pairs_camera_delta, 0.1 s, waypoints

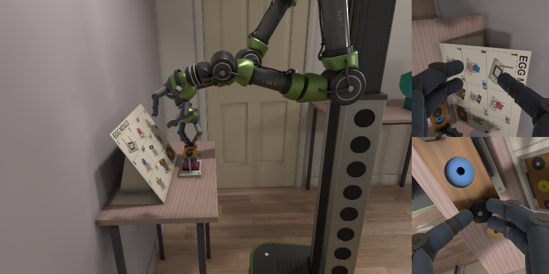R -69 16 1242, 4 94 35, -92 -10 39, 15, tips 0 -17 144, 12 15 146, -12 15 145. L -128 -60 853, -52 78 34, -84 -54 -3, 39, tips 0 29 146, 12 -27 147, -12 -27 147. Camera 1362, -4 -94 -35

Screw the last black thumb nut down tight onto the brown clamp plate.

R: position x=+0 y=+4 z=+2 rotation rx=+1.9 ry=+39.2 rz=+14.5 grip=-15 thumb thumb_x=+0 thumb_y=+13 thumb_z=-5 index index_x=+0 index_y=-8 index_z=-3 middle middle_x=+0 middle_y=-9 middle_z=-3 | L: position x=-1 y=+0 z=+1 rotation rx=-0.1 ry=+0.1 rz=+0.0 grip=+1 thumb thumb_x=+0 thumb_y=+0 thumb_z=+0 index index_x=+0 index_y=+0 index_z=+0 middle middle_x=+0 middle_y=+0 middle_z=+0
